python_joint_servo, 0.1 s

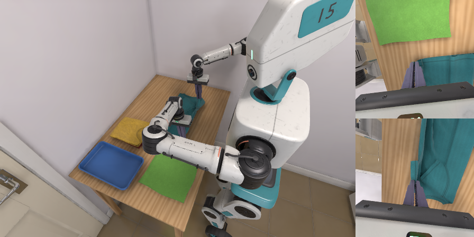R joints 96 62 -107 103 -85 84 -54, 411 -335 884, -14 -1 -99, 99 7 -14, 4. L joints 87 7 -106 87 99 -75 -9, 382 -21 829, -18 -1 -98, 98 7 -18, 4. Torso joints 366. Base. Camera 126 543 1662, 31 -60 -74, -90 -45 -1
right.servo_j([1.679, 1.090, -1.869, 1.801, -1.485, 1.474, -0.950])
right.gripper.move(0.004)
left.servo_j([1.527, 0.126, -1.855, 1.517, 1.725, -1.303, -0.148])
left.gripper.move(0.004)
torso.move(0.366)
base.move(0.000, 0.000, 0.000)

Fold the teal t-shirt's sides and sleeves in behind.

right.servo_j([1.661, 1.015, -1.863, 1.692, -1.463, 1.493, -0.985])
right.gripper.move(0.007)
left.servo_j([1.502, 0.119, -1.837, 1.434, 1.773, -1.336, -0.232])
left.gripper.move(0.005)
